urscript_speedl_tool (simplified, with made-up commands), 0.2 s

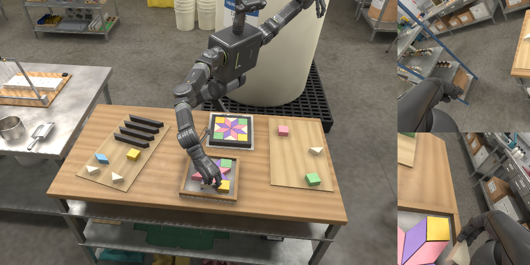R 41 1012 778, 0 100 0, 75 0 -66, 34, tips 14 22 124, 24 70 125, 6 72 125, -10 43 57, -22 41 52. L 586 649 1614, 0 100 0, -67 0 74, 96, tips 15 12 123, 21 -106 124, 4 -106 125, -13 -107 122, -28 -104 102. Base. Camera 1100, -1 69 73, 100 1 0

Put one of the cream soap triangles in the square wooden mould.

right: speedl(in_tool([0.003, -0.001, 0.001, 0.00, 0.00, 0.02]), a=5)
right: rq_move(204)
right: set_thumb([0.000, 0.000, 0.000])
right: set_index([0.000, 0.000, 0.000])
right: set_middle([0.000, 0.000, 0.000])
right: set_ring([0.000, 0.000, 0.000])
right: set_little([0.000, 0.000, 0.000])
left: speedl(in_tool([0.000, 0.000, 0.000, 0.00, 0.00, 0.00]), a=5)
left: rq_move(0)
left: set_thumb([0.000, 0.000, 0.000])
left: set_index([0.000, 0.000, 0.000])
left: set_middle([0.000, 0.000, 0.000])
left: set_ring([0.000, 0.000, 0.000])
left: set_little([0.000, 0.000, 0.000])
set_base([0.000, 0.000, 0.00])
